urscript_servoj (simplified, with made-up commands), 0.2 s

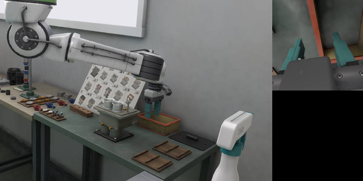R joints 41 79 -98 88 80 -82 -43, 920 -41 883, 0 0 -100, 100 1 0, 58. Torso joints 433. Base. Camera -104 -782 1306, 75 62 -24, 65 -75 8
servoj([0.7241, 1.3868, -1.7102, 1.5334, 1.3885, -1.4287, -0.7470])
rq_move(97)
set_torso([0.433])
set_base([0.000, 0.000, 0.0000])

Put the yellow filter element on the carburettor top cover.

servoj([0.7196, 1.3698, -1.7192, 1.5186, 1.3739, -1.4170, -0.7530])
rq_move(184)
set_base([0.000, 0.000, 0.0001])
